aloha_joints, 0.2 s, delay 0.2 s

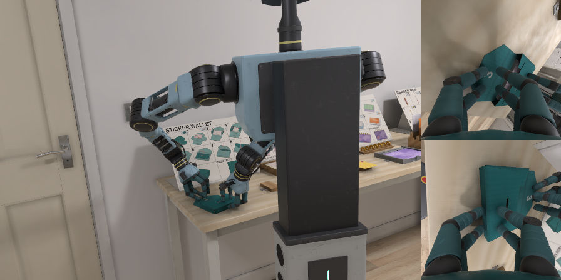R joints 66 -12 -124 89 -150 64 -81, 314 156 824, 43 26 -86, 74 45 51, 19, tips 18 -18 131, 19 18 131, -19 18 131, -19 -18 131. L joints 65 50 -104 71 -58 62 -114, 420 250 824, -27 -48 -84, -39 -74 55, 12, tips 19 16 131, 19 -13 130, -19 -16 131, -19 16 131. Torso joints 793. Base. Camera -906 363 1350, 97 -12 -22, -14 -99 -8
[1.134, 0.880, -1.816, 1.243, -1.014, 1.089, -1.990, 0.11, 0.019, 0.016, 0.131, 0.019, -0.013, 0.130, -0.019, -0.016, 0.131, -0.019, 0.016, 0.131, 1.152, -0.210, -2.162, 1.558, -2.618, 1.120, -1.418, 0.17, 0.018, -0.018, 0.131, 0.019, 0.018, 0.131, -0.019, 0.018, 0.131, -0.019, -0.018, 0.131, 0.793, 0.000, 0.000, 0.000]

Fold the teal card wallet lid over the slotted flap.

[1.128, 0.940, -1.786, 1.302, -1.013, 1.051, -2.073, 0.14, 0.019, 0.016, 0.131, 0.019, -0.016, 0.131, -0.019, -0.016, 0.131, -0.019, 0.016, 0.131, 1.152, -0.210, -2.162, 1.556, -2.619, 1.118, -1.418, 0.17, 0.018, -0.017, 0.130, 0.019, 0.018, 0.131, -0.019, 0.018, 0.131, -0.019, -0.017, 0.131, 0.793, 0.000, 0.000, 0.000]
